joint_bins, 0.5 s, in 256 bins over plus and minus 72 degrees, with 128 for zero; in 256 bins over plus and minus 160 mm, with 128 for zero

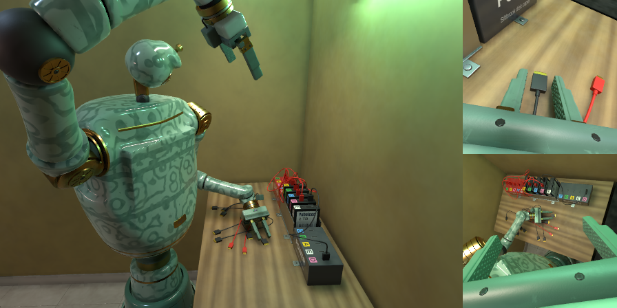R joints 145 25 -87 86 -65 89 -5, 367 21 691, 11 62 -78, 80 -52 -29, 110. L joints -23 11 21 100 104 -67 110, 327 285 24, 66 -59 -47, -66 -75 0, 34. Torso joints 364. Base. Camera 645 -542 700, -46 82 -34, 88 48 -2

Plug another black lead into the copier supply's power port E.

128 128 128 128 128 128 128 255 130 126 129 124 128 126 126 79 128 128 128 128
